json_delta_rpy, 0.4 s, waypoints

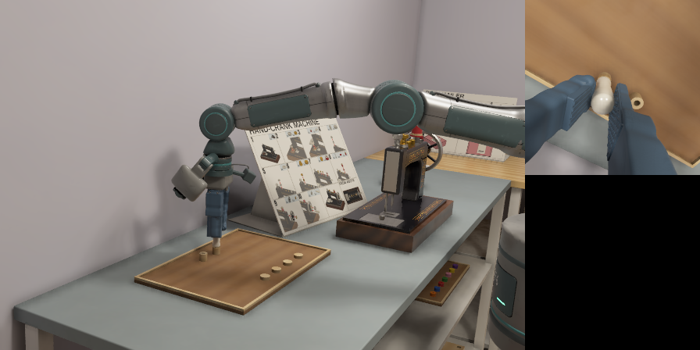R 807 12 65, 0 1 -100, 11 99 0, 19. Base. Camera 593 1364 521, 8 -97 -23, -99 -10 5

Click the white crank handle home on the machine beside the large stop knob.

{"arm": {"position": {"x": -18.1, "y": -0.6, "z": 40.5}, "rotation": {"roll": 1.4, "pitch": 2.3, "yaw": -2.0}, "grip": 0.14}}
